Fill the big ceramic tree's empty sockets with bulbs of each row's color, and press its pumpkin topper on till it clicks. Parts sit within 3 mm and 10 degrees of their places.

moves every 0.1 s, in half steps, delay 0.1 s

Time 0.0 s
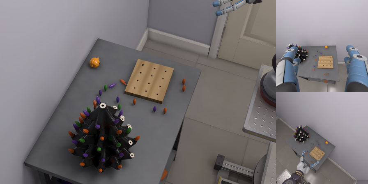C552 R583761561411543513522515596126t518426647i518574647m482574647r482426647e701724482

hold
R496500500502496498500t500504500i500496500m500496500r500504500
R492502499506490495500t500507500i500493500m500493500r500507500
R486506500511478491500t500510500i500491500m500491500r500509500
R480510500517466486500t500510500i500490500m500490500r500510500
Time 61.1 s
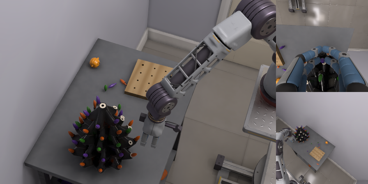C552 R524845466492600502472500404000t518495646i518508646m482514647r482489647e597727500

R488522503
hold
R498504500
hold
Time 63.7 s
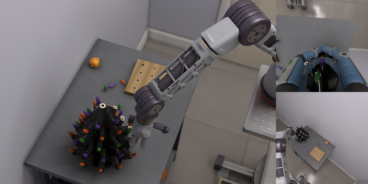C552 R515849468492600502473500404000t518495646i518508646m482514647r482489647e590732499

R496506502
R496506500
R496508500
R496506500
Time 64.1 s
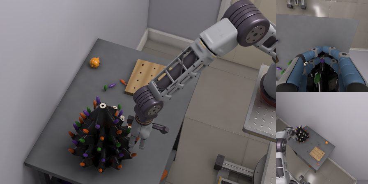C552 R514850468492600502473500404000t518495646i518508646m482514647r482489647e589733499

R498506500
R498506500
R498506500
hold
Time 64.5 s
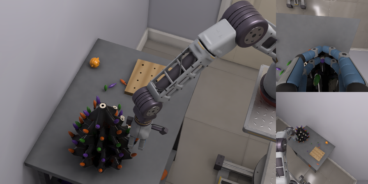C552 R514852468492600502473500404000t518495646i518508646m482514647r482489647e588734499

R498502502
R498504502
R496504500
R500500500i500496498
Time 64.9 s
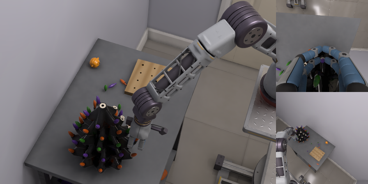C552 R513852468492600502473500404000t518495646i518508646m482514647r482489647e588734499

Rt500503499r500507498
hold
hold
hold
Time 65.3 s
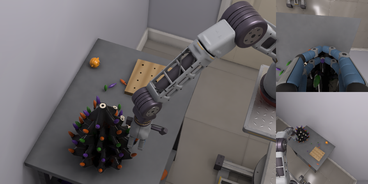C552 R513852468492600502473500404000t518495646i518508646m482514647r482489647e588734499

hold
Rt500502499
Rt500498499i500500499m500496498r500503498
Rt500490500i500507500m500502499r500496499
Rt500486501i500512501m500506500r500492500
Rt500489501m500506500r500492500
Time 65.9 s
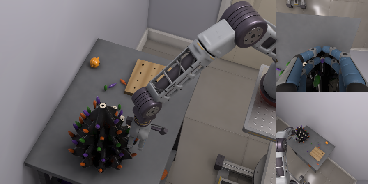C552 R513852468492600502473500404006t518489646i518511646m482515646r482487646e588734499

hold
hold
hold
R500498500
R506488497
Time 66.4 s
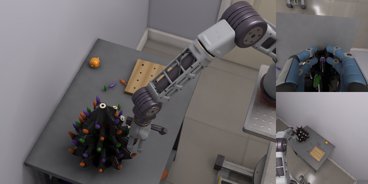C552 R513852468492600502473500404023t518481647i518520647m482520647r482480647e588734499

R512478497
R522466498498504500500
R531460505496510498500
R539468524491524495500
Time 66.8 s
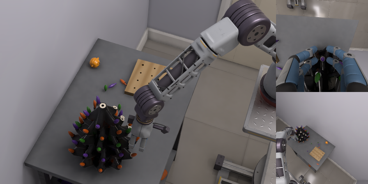C552 R516849468492600502472499404023t518481647i518520647m482520647r482480647e591731500

R541486546485540492500
R538502568479556490500
R535512581475568489500
R526520588474574487500
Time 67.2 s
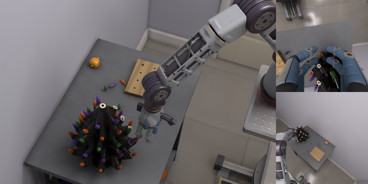C552 R523845476495600494449492415023t518481647i518520647m482520647r482480647e596724507

R518522589474574487500
R512522589476574487500
R510524589476574487500
R510526587476574487500
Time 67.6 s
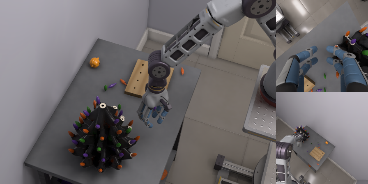C552 R528849493497597478413486453023t518481647i518520647m482520647r482480647e596722520

R512528587478574486500
R512524585480574486500
R511522581480570486500
R509528565483556490500
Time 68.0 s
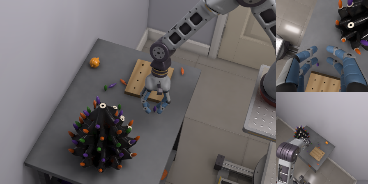C552 R530854512490593464401493512023t518481647i518520647m482520647r482480647e595722534

R507536547489542493500
R503546526496524496500
R501548510498510498500
R500538502
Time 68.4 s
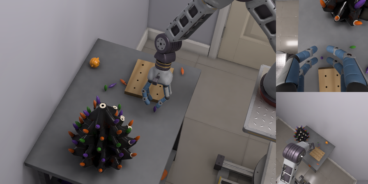C552 R531860520484591461407499536023t518481647i518520647m482520647r482480647e592724539

R500522500
R500510500
hold
hold
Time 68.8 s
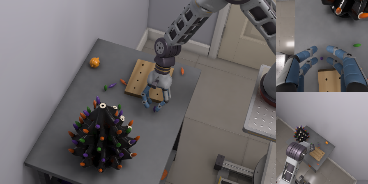C552 R531866521484591461407500537023t518481647i518520647m482520647r482480647e588728540

hold
R502506500
R502514500
R502526502
R502532502
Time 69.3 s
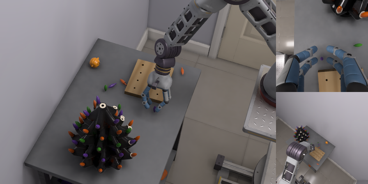C552 R531868521484591461407500537023t518481647i518520647m482520647r482480647e587728540

R502532500
R500524500
R500516500
R500510500
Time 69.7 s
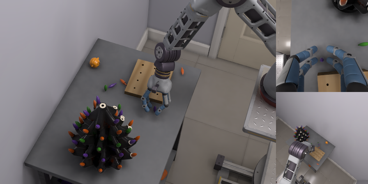C552 R531873521484591461407500537023t518481647i518520647m482520647r482480647e584732540

R500504500
R500502500
hold
hold
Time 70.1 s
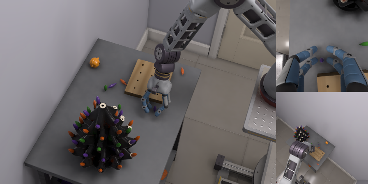C552 R531875521484591461407500537023t518481647i518520647m482520647r482480647e583733540

Rt500504500i500496500m500497500r500504500
Rt500506500i500494500m500495500r500505500
Rt500506500i500494500r500505500
Rt500506500i500494500m500495500r500505500
Rt500506500i500494500m500495500r500505500
